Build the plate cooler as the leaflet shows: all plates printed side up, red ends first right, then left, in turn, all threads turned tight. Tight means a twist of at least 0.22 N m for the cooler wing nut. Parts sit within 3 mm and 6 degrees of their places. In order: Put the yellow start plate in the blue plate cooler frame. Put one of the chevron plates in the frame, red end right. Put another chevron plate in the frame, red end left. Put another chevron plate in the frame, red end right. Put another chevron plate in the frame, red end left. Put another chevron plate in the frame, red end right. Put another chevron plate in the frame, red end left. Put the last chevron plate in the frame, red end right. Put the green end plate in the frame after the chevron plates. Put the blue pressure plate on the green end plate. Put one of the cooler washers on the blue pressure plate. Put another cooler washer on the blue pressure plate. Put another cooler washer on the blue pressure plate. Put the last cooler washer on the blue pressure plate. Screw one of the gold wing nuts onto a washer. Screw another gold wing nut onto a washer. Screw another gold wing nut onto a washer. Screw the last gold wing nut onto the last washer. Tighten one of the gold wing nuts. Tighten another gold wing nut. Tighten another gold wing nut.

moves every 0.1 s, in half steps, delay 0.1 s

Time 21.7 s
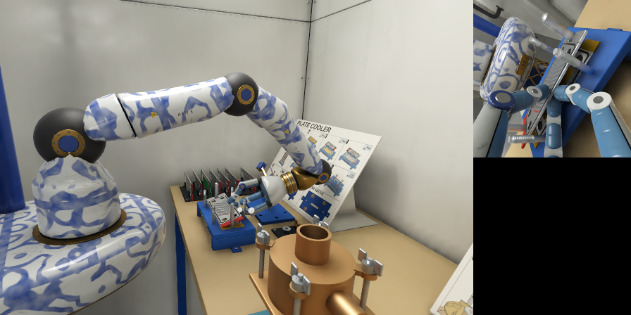C514 R500574424408537490536593510006t500488646i509506645m493507646e500500405

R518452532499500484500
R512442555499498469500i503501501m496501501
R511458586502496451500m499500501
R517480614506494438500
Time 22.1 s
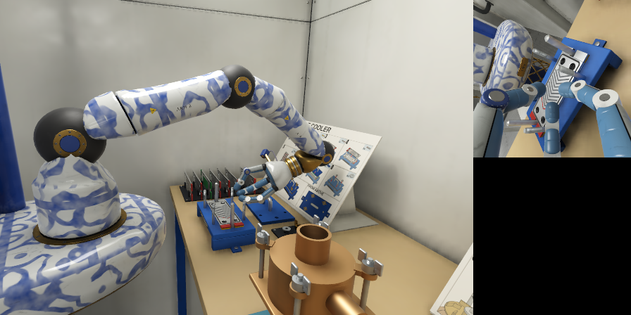C514 R505566431413547489546588510020t500483646i515509646m484509646e497493408

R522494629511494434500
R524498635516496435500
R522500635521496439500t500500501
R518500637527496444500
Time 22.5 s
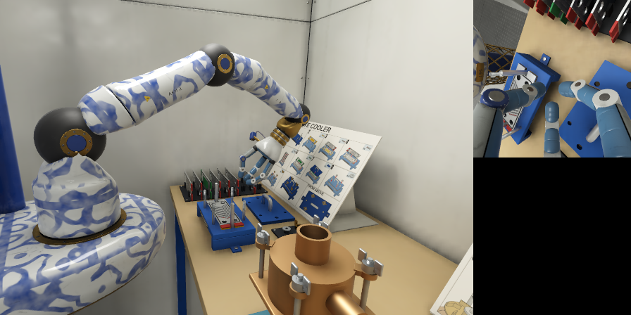C514 R510564457443581490579558517020t500482646i516509647m484509647e485482418

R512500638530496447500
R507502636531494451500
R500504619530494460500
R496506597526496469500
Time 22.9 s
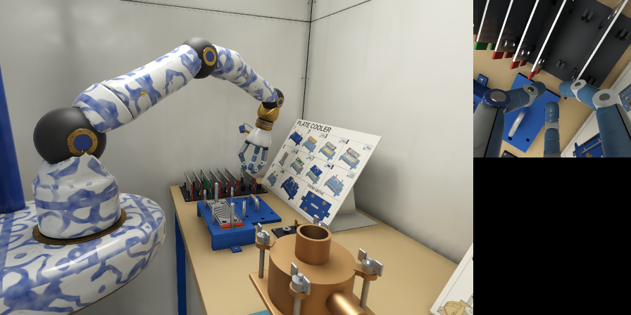C514 R513565487477597506594521528020t500482647i516509647m484509647e475479427

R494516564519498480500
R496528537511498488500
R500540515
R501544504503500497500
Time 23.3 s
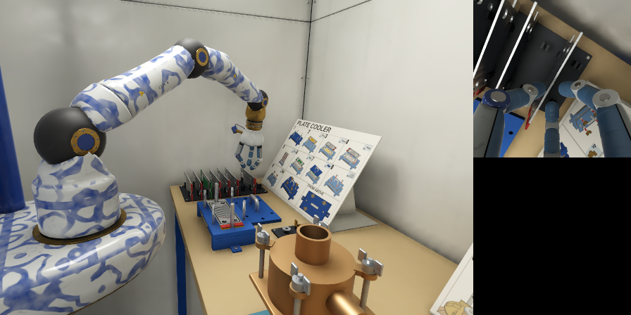C514 R513568502491598518595502532020t500482647i516509647m484509647e470479431

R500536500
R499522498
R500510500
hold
